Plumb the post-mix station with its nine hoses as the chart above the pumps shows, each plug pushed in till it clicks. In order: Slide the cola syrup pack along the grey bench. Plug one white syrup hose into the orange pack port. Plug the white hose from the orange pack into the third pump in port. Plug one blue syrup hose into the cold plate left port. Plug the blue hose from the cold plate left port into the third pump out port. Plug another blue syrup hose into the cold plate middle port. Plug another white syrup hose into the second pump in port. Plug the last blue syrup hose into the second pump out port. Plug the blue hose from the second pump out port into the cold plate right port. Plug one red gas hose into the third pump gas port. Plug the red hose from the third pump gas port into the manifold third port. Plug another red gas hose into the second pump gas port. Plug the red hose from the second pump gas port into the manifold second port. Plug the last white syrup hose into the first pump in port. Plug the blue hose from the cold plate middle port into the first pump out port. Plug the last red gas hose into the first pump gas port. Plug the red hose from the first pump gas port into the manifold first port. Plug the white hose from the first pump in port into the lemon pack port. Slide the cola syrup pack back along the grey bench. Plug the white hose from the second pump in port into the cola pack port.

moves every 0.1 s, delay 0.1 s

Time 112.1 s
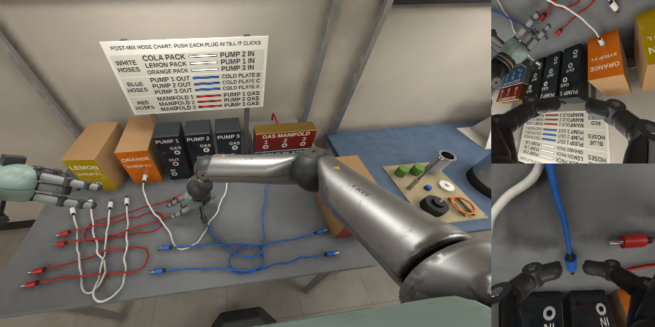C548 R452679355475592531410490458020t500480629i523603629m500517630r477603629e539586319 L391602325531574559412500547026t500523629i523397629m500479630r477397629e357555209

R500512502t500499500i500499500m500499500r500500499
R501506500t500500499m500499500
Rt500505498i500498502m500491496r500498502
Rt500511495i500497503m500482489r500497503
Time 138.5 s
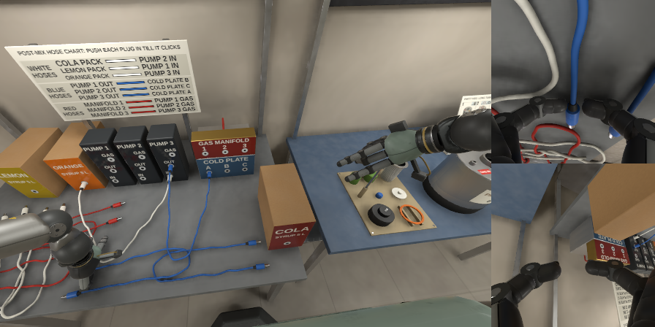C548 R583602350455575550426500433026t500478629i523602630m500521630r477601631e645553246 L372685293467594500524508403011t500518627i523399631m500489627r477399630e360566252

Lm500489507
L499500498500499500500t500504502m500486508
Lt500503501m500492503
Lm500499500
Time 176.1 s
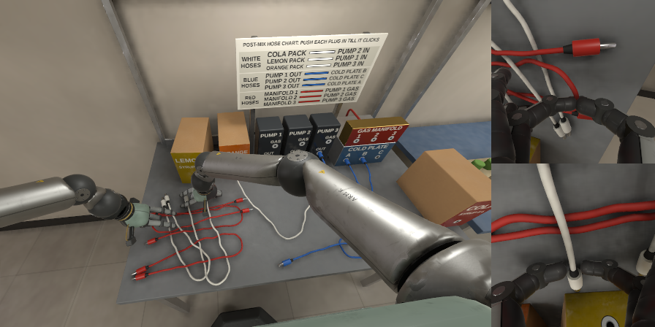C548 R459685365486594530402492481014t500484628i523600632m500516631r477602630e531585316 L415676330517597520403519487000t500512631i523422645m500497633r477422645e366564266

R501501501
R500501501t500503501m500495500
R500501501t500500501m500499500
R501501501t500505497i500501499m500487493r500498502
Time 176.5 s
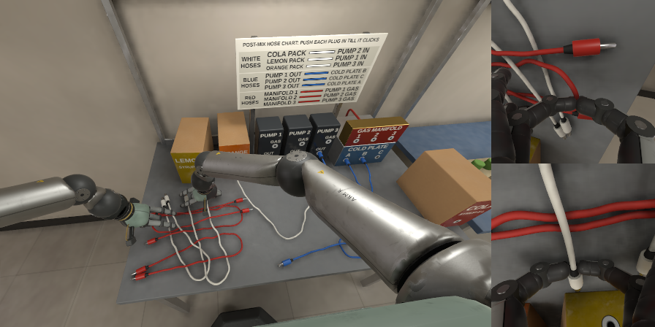C548 R459685365487594530402492481007t500487628i523600632m500512631r477602629e531585316 L415676330517597520403519487000t500512631i523422645m500497633r477422645e366564266

R501502501t500513491i500498501m500476482r500494505
Rt500519486i500495504m500469473
Ri500493506m500471475r500494505
Rt500518489i500492506m500472477r500494505
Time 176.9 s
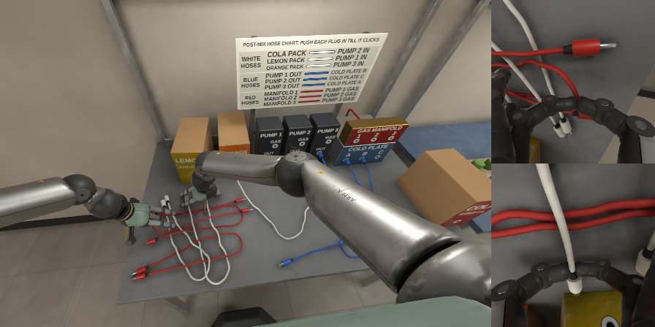C548 R458685366486594530402491481002t500489626i523598633m500508629r477597633e530585316 L415676330517597520403519487000t500512631i523422645m500497633r477422645e366564266

Ri500492506m500476482r500493505
Rt500516490m500476481r500493505
Rt500516489i500494505m500475479
Rt500517489r500494504
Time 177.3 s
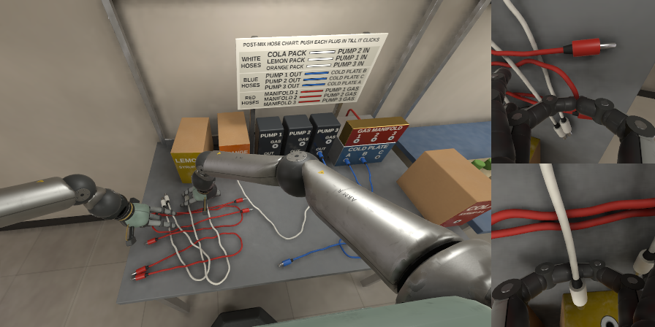C548 R458685366485594530402491481000t500493626i523598633m500503627r477591638e531585316 L415676330517597520403519487000t500512631i523422645m500497633r477422645e366564266

Rt500517488i500493505m500474478
Ri500492506
R501499499500500500500
Ri500494505m500473477
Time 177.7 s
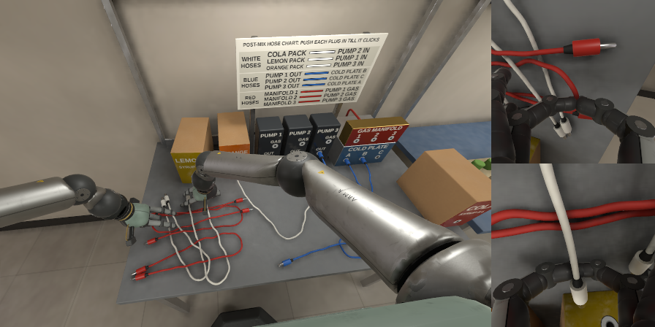C548 R458685366485594530402491480000t500493626i523598633m500504628r477587641e531585316 L415676330517597520403519487000t500512631i523422645m500497633r477422645e366564266

Rt500517487i500494505
Ri500493505m500474477
Rt500516487i500492506
Rt500514489m500477480r500497502
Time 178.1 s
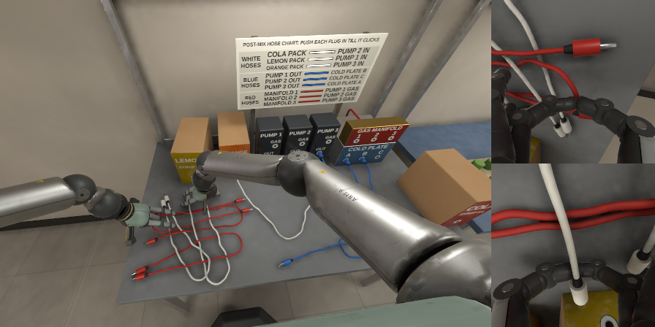C548 R458685366484594529402490480000t500493626i523596635m500504628r477586642e531585316 L415676330517597520403519487000t500512631i523422645m500497633r477422645e366564266

Rt500510492m500482486r500494503
Rt500506494i500491506m500487490r500494503
Rt500502497i500491506m500493495
Rt500499499m500499498r500493503
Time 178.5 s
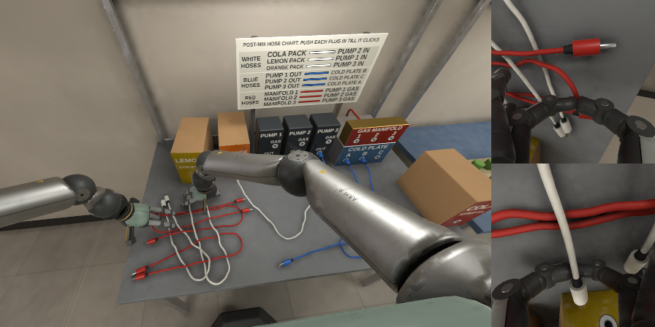C548 R458685366484594529403489480000t500492626i523595636m500503628r477581644e531585316 L415676330517597520403519487000t500512631i523422645m500497633r477422645e366564266

Rt500496501i500493505m500505502r500496502
Rt500496501r500501499
Ri500496503r500505497
Rt500506497i500499501m500491494r500509495
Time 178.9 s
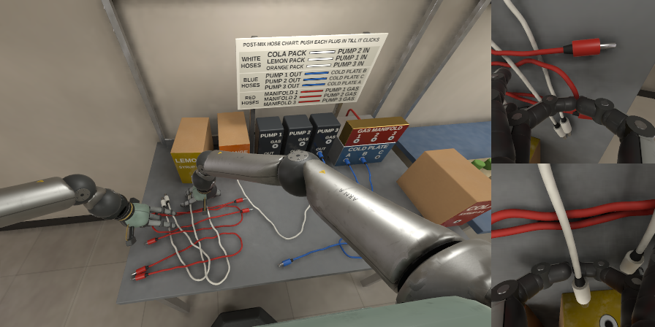C548 R458685366484594529403489480002t500488627i523595636m500507629r477579645e532585316 L415676330517597520403519487000t500512631i523422645m500497633r477422645e366564266

Rm500488493r500508495
Rt500496505m500503504r500511493
R502499499t500475513i500504496m500528514r500513491
Rt500466513i500505496m500536512r500513491
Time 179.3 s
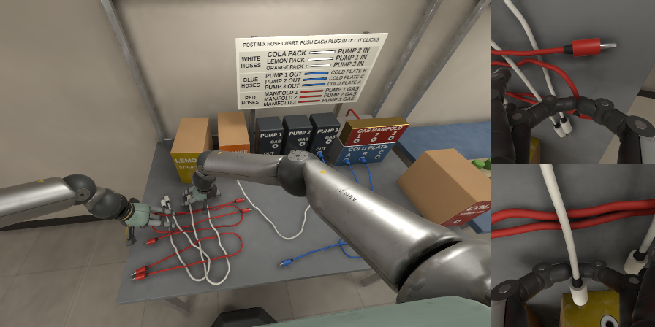C548 R458685366484594529402490480000t500489628i523596635m500506630r477589639e531585316 L415676330517597520403519487000t500512631i523422645m500497633r477422645e366564266

Rt500465511i500504496m500537510r500510492
Rt500466507i500504496m500531505r500506495
Rt500469505i500504496m500520502
Rt500471503i500502498m500507500
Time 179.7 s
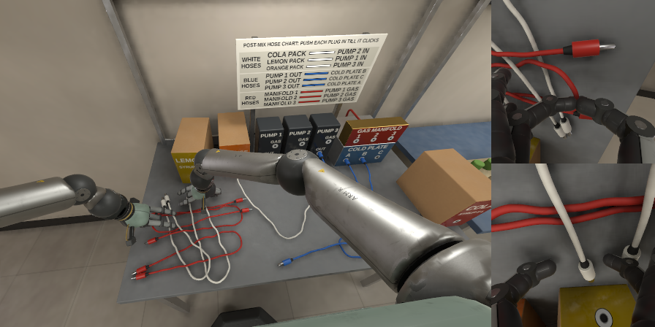C548 R457683366485594530402491480059t500470635i523597634m500546642r477601630e531584317 L415676330517597520403519487000t500512631i523422645m500497633r477422645e366564267

Rt500475503m500495500r500501499
Rt500480502m500491499
Rt500484502i500504497m500492500
Rt500487502m500495500
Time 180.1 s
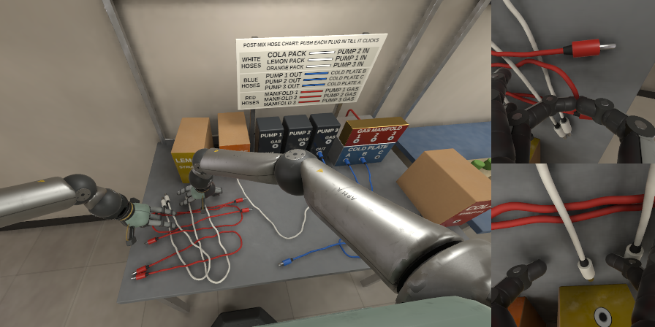C548 R457683366486594531402492480067t500460635i523595635m500544642r477602629e530584317 L415676330517597520403519487000t500512631i523422645m500497633r477422645e366564267

Rt500488502m500497500
Rt500488503i500504496
R506508500t500488504i500504496
R506507500t500489505
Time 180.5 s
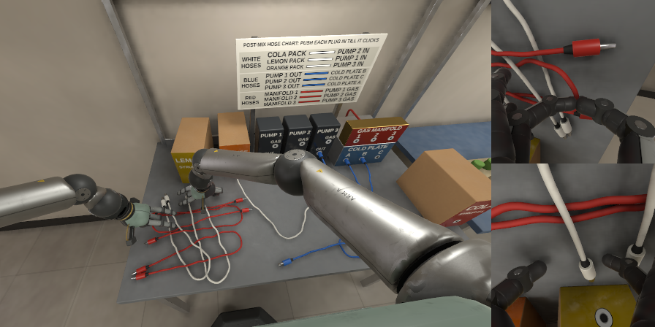C548 R457683366486594531402492480063t500461634i523599632m500542642r477602629e529584317 L415676330517597520403519487000t500512631i523422645m500497633r477422645e366564267

Rt500489506
Rt500489506
R505504499t500489506
R506499497
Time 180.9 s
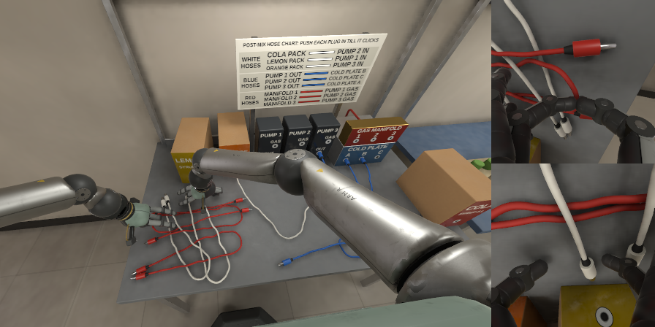C548 R458682366487594531402492480062t500462636i523599633m500541642r477602629e530584317 L415676331517597520403519487000t500512631i523422645m500497633r477422645e366564267

R506494495t500489505
R505488494
R503484494t500497501
R501484493t500504499
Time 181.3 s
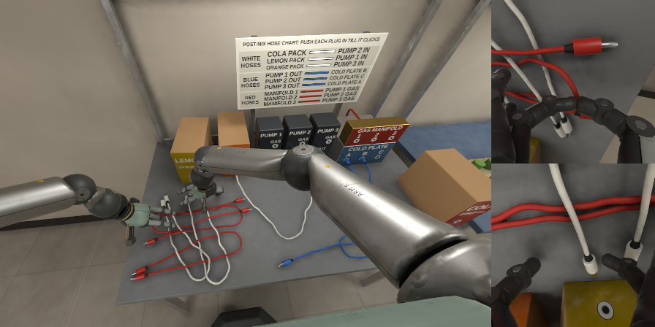C548 R459679364486594530402491481072t500451642i523599633m500541642r477602629e534582317 L415676330517597520403519487000t500512631i523422645m500497633r477422645e366564265

R501487495t500507499
R501493497t500506499
hold
hold
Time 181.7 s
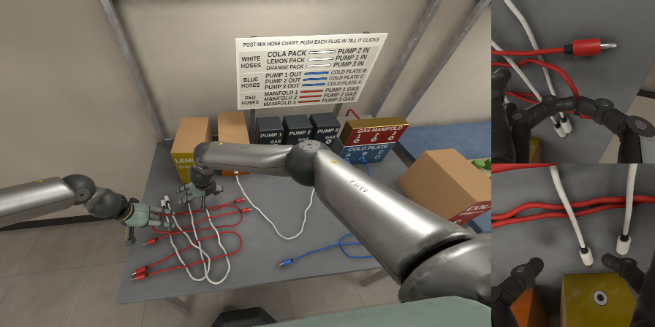C548 R459675362485594530402491481067t500456641i523599633m500541642r477603629e536580319 L415676330517597520403519487000t500512631i523422645m500497633r477422645e366564266

hold
R501499499
Rt500503496m500497496
Rt500506492m500493492
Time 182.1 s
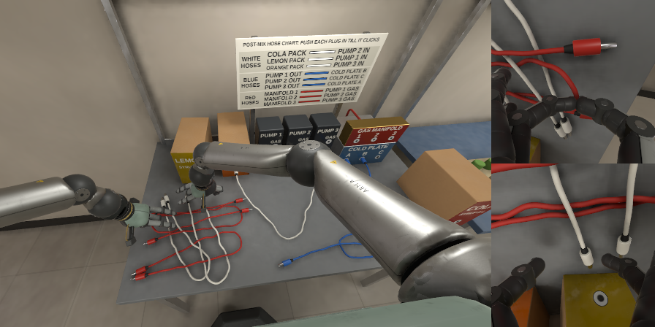C548 R459675362485594530402491481066t500458640i523599633m500541642r477602629e536581319 L415676330517597520403519487000t500512631i523422645m500497633r477422645e366564266

Rt500509489m500491489
Rt500510491m500490492
Rm500490496
Rt500505498m500490499
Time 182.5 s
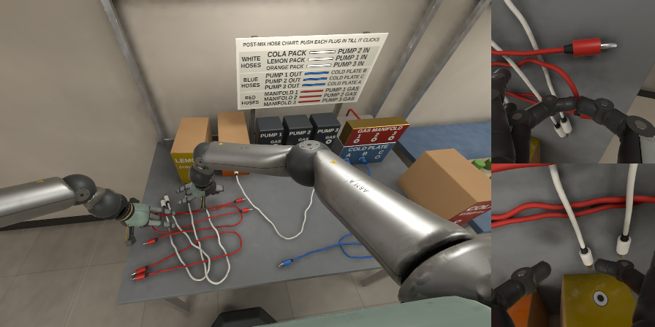C548 R459675362485594530402491481044t500468630i523599633m500530631r477602629e536581319 L415676330517597520403519487000t500512631i523422645m500497633r477422645e366564266

Rt500503500m500495500
Rt500503501m500495500
Rt500504501
Rt500506501
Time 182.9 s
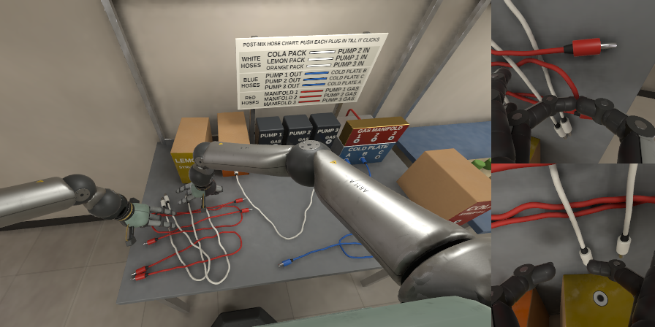C548 R459675362485594530402491481032t500472628i523599633m500522631r477602629e536581319 L415676330517597520403519487000t500512631i523422645m500497633r477422645e366564266

Rt500505500i500504497m500496498r500499501
Rt500500501m500499500r500501500
Rt500502500m500501500
Rt500503498i500501499m500494497r500498502
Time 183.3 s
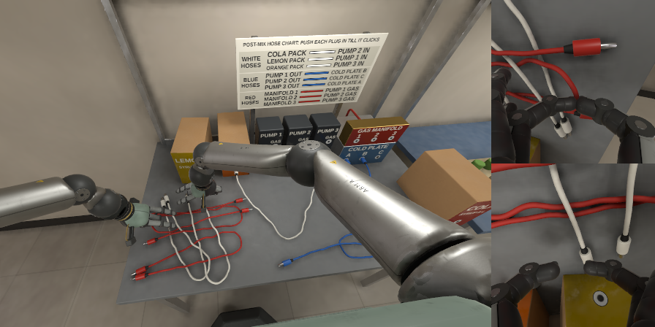C548 R459675362485594530402491481026t500476629i523601630m500519630r477603629e536581319 L415676330517597520403519487000t500512631i523422645m500497633r477422645e366564266

Rt500502500i500501499m500501501r500499501
Rr500501499
Rm500504502r500501499
R500500499500499500500t500502500m500497500r500501499
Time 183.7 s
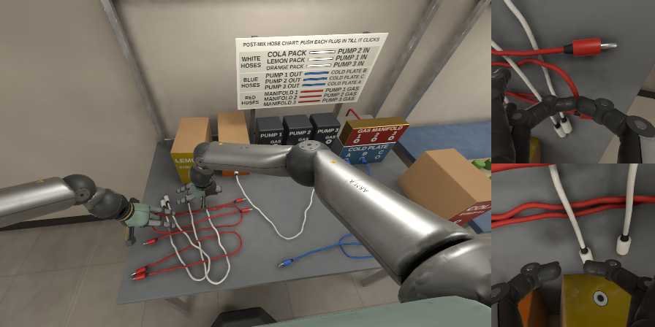C548 R459675362485594530402491481024t500478629i523602629m500519631r477602630e536581319 L415676330517597520403519487000t500512631i523422645m500497633r477422645e366564266

R498503499501496500500m500498500
R496507500501492500500t500505498i500498501m500492497r500500499
R495509500500490499500t500501500i500500499m500499500r500501499
R494510501500489499500t500503500i500501499m500499500r500502498
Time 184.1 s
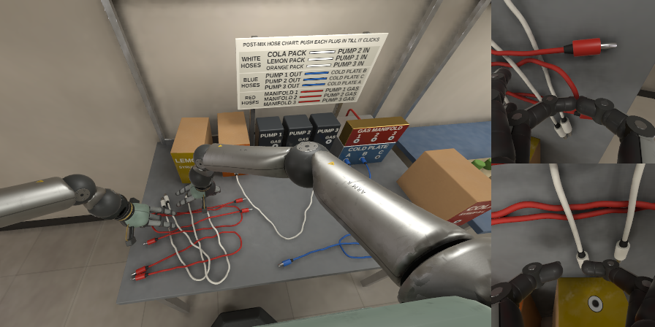C548 R457677363483594529404491473017t500480628i523601630m500515630r477600632e535581319 L415676330517597520403519487000t500512631i523422645m500497633r477422645e366564266

R493512501501489500500t500506498i500499501m500491496r500502498
R494514501501491500500t500500501i500501500m500500501r500503497
R497514501t500501500m500499500
R500511501500498500500t500499501m500505503
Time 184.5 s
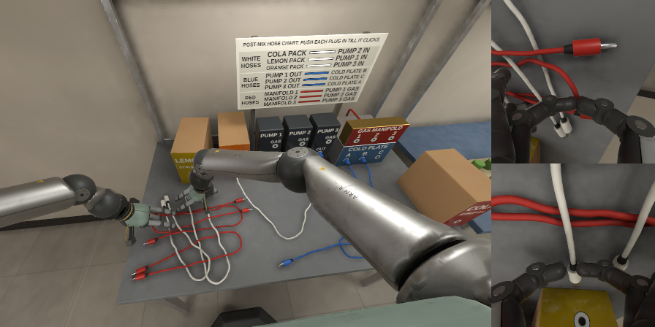C548 R454683364480594527409493459011t500483628i523602629m500512629r477599632e531583317 L415676330517597520403519487000t500512631i523422645m500497633r477422645e366564266

R501505500m500503501
hold
hold
R501501500t500502501m500497500
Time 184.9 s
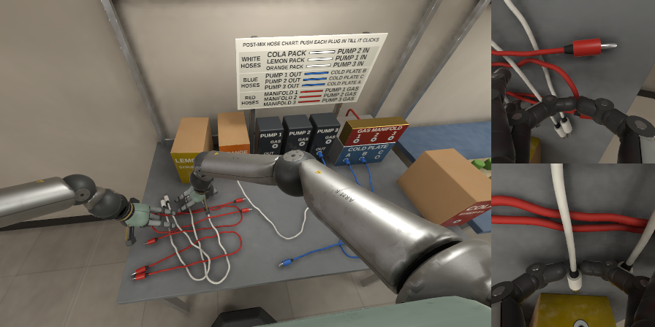C548 R454685364480594527409493458014t500484628i523603629m500515630r477599632e529584316 L415676330517597520403519487000t500512631i523422645m500497633r477422645e366564266

R500501501t500504501m500495500
R500501501
R500501501m500495500
Rt500501500m500495497
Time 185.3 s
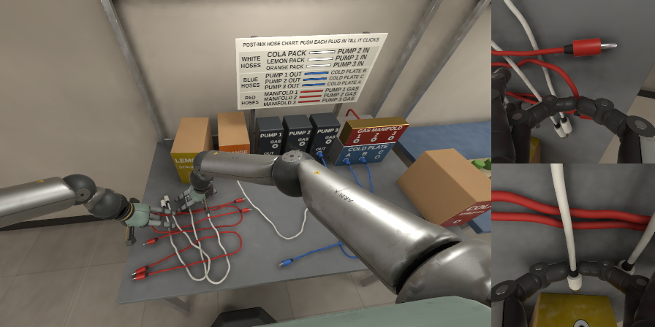C548 R454685365480594527409493458008t500487627i523603629m500512630r477599632e528584315 L415676330517597520403519487000t500512631i523422645m500497633r477422645e366564266

R500501500t500508495i500497502m500483489r500501499
Rt500515490i500494505m500474479r500498502
Rt500518488i500494505m500471476r500495504
Ri500494505r500494505
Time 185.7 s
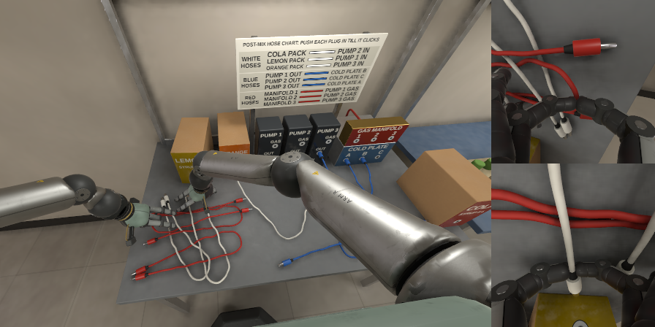C548 R453686365480594527409493458002t500489626i523601630m500508628r477597634e528584315 L415676330517597520403519487000t500512631i523422645m500497633r477422645e366564266

Ri500494505m500473478r500494504
Rt500517490i500494505r500495503
Ri500494505m500472478r500497502
R503498500i500494505
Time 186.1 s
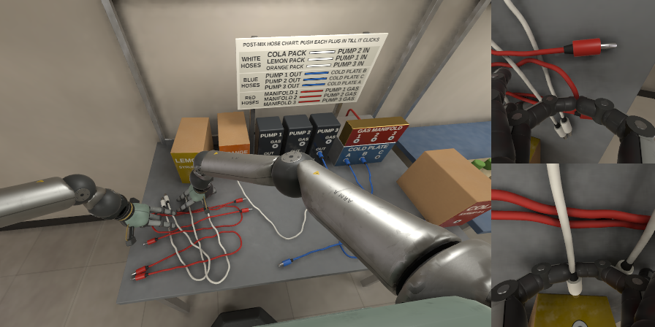C548 R453685365479594526410492458001t500490625i523600631m500508628r477587641e528584315 L415676330517597520403519487000t500512631i523422645m500497633r477422645e366564266

R504488498501502499500
R506477497501504499500
R507471495500506500500t500516490i500494505m500473479r500502499
R510468494500509501500t500513493i500493505m500477484r500501500e514485510
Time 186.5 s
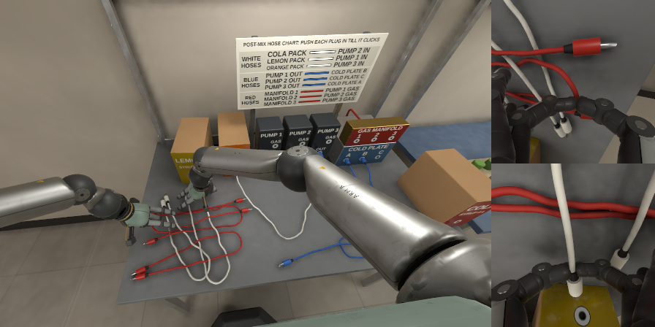C548 R455679364481594528408493462001t500490626i523595636m500508628r477587642e531582317 L415676330517597520403519487000t500512631i523422645m500497633r477422645e366564265

R514469494500513501500t500510496i500493505m500481489r500499500e514486509
R517471494500516501500t500508497i500495503m500484491r500499500e514490507 L500498499
R520476495500517501500t500511495i500499501m500481488r500501499e514495505 L493497498
R522479496500518501500t500513492m500477484r500505497e514497504 L486494497
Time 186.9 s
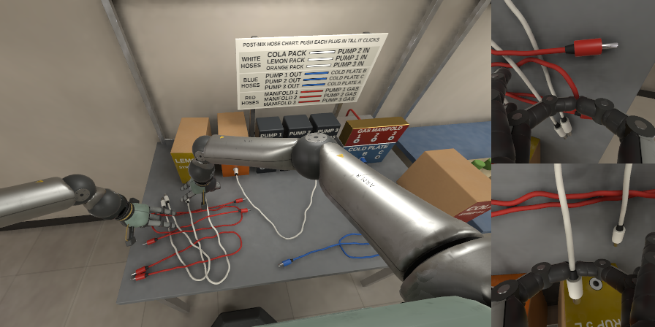C548 R460667362485594531402491481002t500489627i523587642m500509630r477583644e539577321 L415676330517597520403519487000t500512631i523422645m500497633r477422645e366564265

R525483497500519501500t500515490i500499500m500475481e514497504 L481495496
R526487497500518502500t500517489i500500499m500472478 L480496497
R528489498500518502500t500519487i500499500m500470475 L479497497
R530491499500519501500i500497502e514494503 L480497497
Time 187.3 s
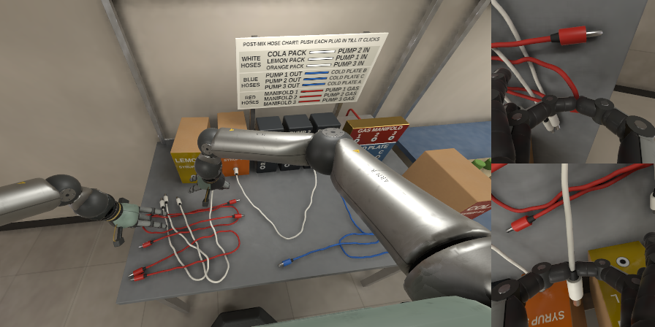C548 R471660361491594534401488508001t500490627i523586641m500508629r477587641e547575323 L406674329517597520403519487000t500512631i523422645m500497633r477422645e364562261

R532492500501519501500i500494503e514485505 L480498497
R532493500501517502500i500495503m500473478e516480506 L479498497
R533495501501516502500i500498501e515480505 L479499496
R534496502500516501500i500498501e514481504 L480499496
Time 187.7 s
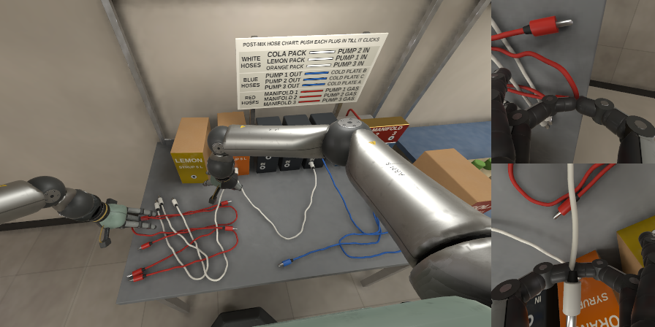C548 R484658362498593537407485534000t500491626i523581644m500506628r477588641e554571325 L397674328517597520403519487000t500512631i523422645m500497633r477422645e362561256

R530497501500514501500i500499500e511482503 L482499497
R523498500500511501500e507486502 L485499497
R514498500i500499500e503491501 L491499498
R505499500500502500500i500498501
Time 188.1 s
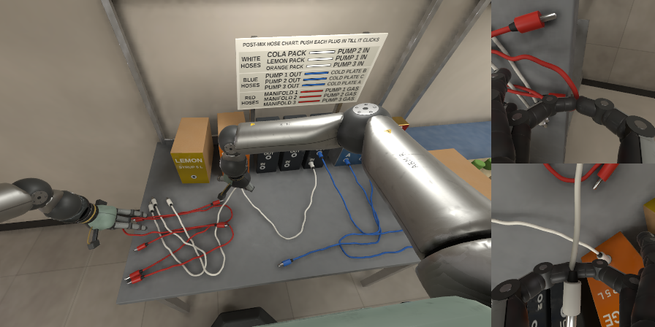C548 R496657362504593537415483550000t500491626i523580644m500506628r477588641e560563327 L389674327517597520403519487000t500512631i523422645m500497633r477422645e360561253

hold
R501499499t500516489m500474479
Rt500513492i500497501m500478485
Rt500510495i500496502m500482489r500498501
